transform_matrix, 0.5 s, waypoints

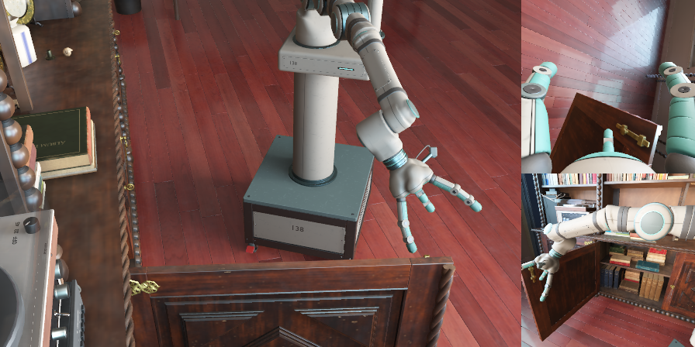R 765 489 774, 15 65 -74, 90 21 37, 184, tips 0 -106 179, 91 53 179, -92 53 179. Camera 1996 415 1763, -77 -25 -59, -29 96 -2
matrix: -0.400 0.905 0.147 0.765 0.725 0.214 0.655 0.489 0.561 0.368 -0.742 0.774; gripper: 0.184; thumb: 0.000 -0.106 0.179; index: 0.091 0.053 0.179; middle: -0.092 0.053 0.179

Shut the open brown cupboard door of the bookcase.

matrix: -0.425 0.887 0.181 0.766 0.724 0.213 0.656 0.488 0.543 0.410 -0.733 0.788
